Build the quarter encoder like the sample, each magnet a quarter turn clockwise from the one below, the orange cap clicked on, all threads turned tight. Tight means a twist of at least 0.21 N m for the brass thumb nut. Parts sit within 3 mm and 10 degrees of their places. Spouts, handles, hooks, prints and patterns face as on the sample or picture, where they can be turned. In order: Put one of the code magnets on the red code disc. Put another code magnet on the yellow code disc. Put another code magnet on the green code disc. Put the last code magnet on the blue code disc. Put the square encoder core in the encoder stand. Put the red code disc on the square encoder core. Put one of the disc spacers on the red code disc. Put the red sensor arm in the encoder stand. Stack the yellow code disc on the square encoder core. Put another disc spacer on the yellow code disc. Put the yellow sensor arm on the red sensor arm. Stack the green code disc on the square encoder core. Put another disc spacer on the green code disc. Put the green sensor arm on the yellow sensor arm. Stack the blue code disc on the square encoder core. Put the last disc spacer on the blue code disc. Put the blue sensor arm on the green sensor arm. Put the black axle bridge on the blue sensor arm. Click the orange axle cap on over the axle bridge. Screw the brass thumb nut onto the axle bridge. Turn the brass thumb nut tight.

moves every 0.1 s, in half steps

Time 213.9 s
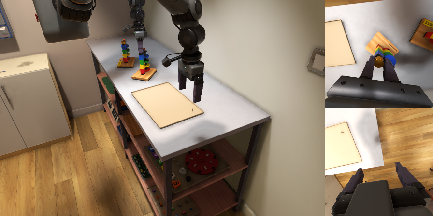C534 R524609430500600500543500410094e472491403 L463626594500600500482500598028e416526642

L502510501
L500510500
hold
hold
L499506502500544500500
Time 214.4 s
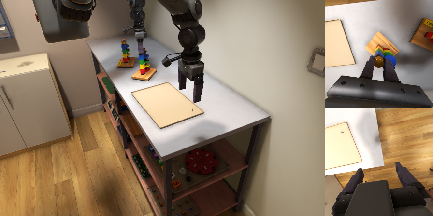C534 R524609430500600500543500410094e472491403 L463627594500600500482500598028e417527642

L500506500500588500500e507486494
L500506500501602498500
L500506500501604498500
L500506500500606500500e507480492
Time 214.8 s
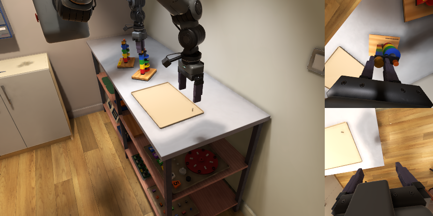C534 R524609430500600500543500410094e472491403 L463627594500600499552500586028e417524641

L500506500502604501500
L500506500503604499500
L500506500501604498500
L498506499500606500500e507482492
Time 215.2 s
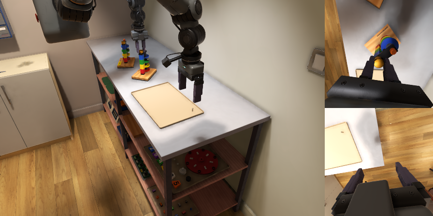C534 R524609430500600500543500410094e472491403 L463627594500600500594500533028e419520639

L498506499500606500500
L498506499501604498500
L498506499501604498500
L498506499500606500500e500498500
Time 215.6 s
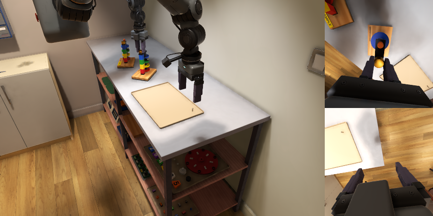C534 R524609430500600500543500410094e472491403 L463627594500600500585500447028e420516638

L498506499500606500500
L498506499500604500500
L498506499500604500500e498508504
L498506499500606500500
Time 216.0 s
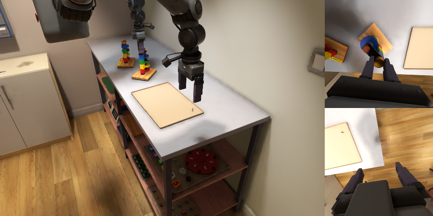C534 R524609430500600500543500410094e472491403 L463627594500600500531500405028e420516637

L497506501500606500500e499506502
L497506501500604500500e499508502
L497506501500604500500
L497506501500606500500e499504502
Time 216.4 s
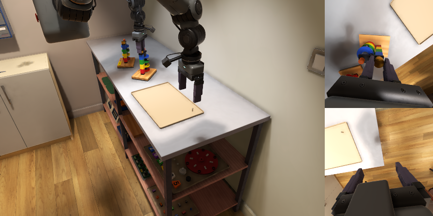C534 R524609430500600500543500410094e472491403 L463627594500600500445500416028e420516637

L497506501500604500500
L497506501500604500500
L497506501501606498500e500504500
L497506501501604498500e495512507
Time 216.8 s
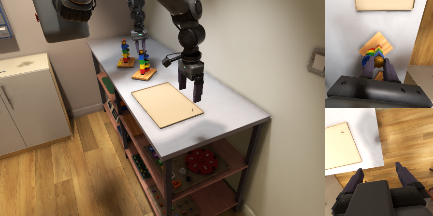C534 R524609430500600500543500410094e472491403 L463627594500600500402500481028e420516637

L497506501500604500500
L499506502500604500500
L499506502500598500500
L499506502500562500500
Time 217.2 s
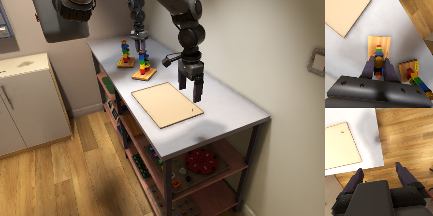C534 R524609430500600500543500410094e472491403 L463627594500600499416500554028e421514636

hold
hold
hold
L499506502501500498511
